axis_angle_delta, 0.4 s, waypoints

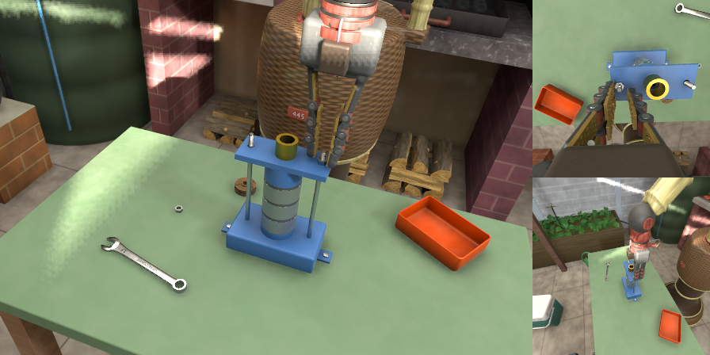R 584 182 207, -1 0 -100, 13 -99 0, 19. Camera 1091 316 547, -72 -31 -62, -44 89 6

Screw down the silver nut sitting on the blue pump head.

position: 3.1 0.5 -0.1; rotation: -0.58 -0.52 -0.63 0.3; gripper: 1.9
